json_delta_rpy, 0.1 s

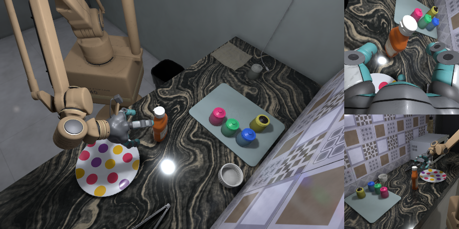R 477 320 189, -48 67 -57, 81 58 -1, 105, tips 0 -63 119, 54 31 119, -54 31 119. Camera 755 452 740, -53 -3 -85, -11 99 4

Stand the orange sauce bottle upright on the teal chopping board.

{"arm": {"position": {"x": 0.7, "y": 2.0, "z": -2.0}, "rotation": {"roll": 0.2, "pitch": -0.1, "yaw": 1.3}}}
